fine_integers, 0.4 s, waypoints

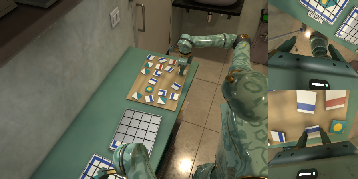R 339 -510 878, 0 0 -100, -18 -98 0, 43. L 477 250 1087, 1 0 -100, 1 -100 0, 110. Base. Camera 391 454 1801, 17 -64 -75, -98 -18 -8
33915,-51023,87804,-31240,2867,-52,4304,47654,25004,108718,31396,171,172,11000,0,0,0

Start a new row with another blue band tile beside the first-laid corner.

33960,-50949,88758,-31282,2784,86,3905,47660,25016,108714,31415,23,10,11000,4,3,-2
